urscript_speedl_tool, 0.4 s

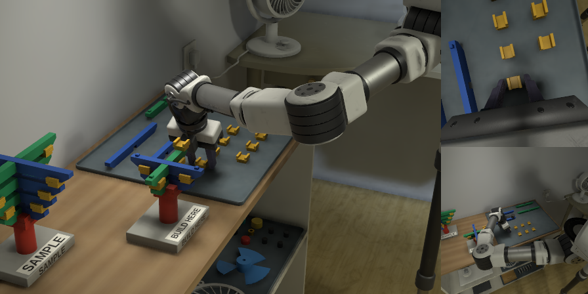R -37 793 1467, 15 93 35, 92 0 -40, 40. Base. Camera 814, 0 46 89, 100 -1 0

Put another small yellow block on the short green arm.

speedl(in_tool([-0.001, 0.000, -0.001, 0.00, 0.00, 0.00]), a=5)
rq_move(255)
set_base([0.000, 0.000, 0.000])
